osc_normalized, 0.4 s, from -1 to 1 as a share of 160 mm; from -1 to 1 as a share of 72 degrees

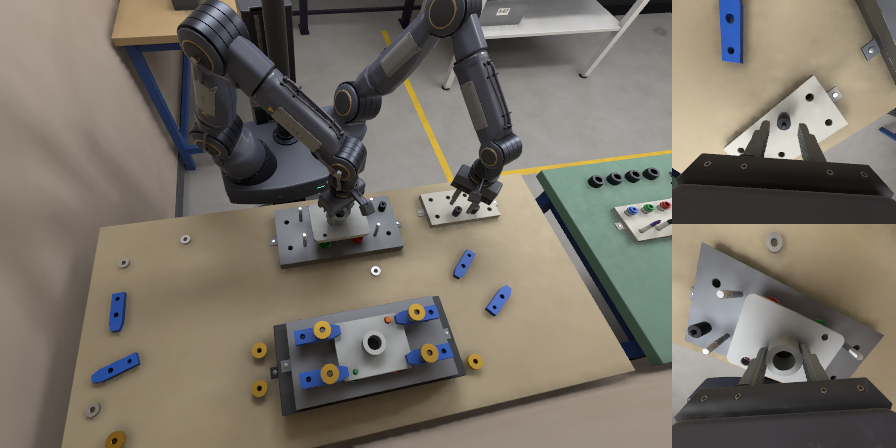R 363 43 95, 0 0 -100, 37 -93 0, 46. L 421 395 71, 0 0 -100, -80 -60 0, 40. Base. Camera 769 -155 833, -45 21 -87, 34 94 6

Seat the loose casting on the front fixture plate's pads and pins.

[-0.001, -0.006, -0.061, 0.000, 0.000, 0.000, 0.35, -0.003, -0.001, -0.056, 0.000, 0.000, 0.000, 0.27, 0.000, 0.000, 0.000]
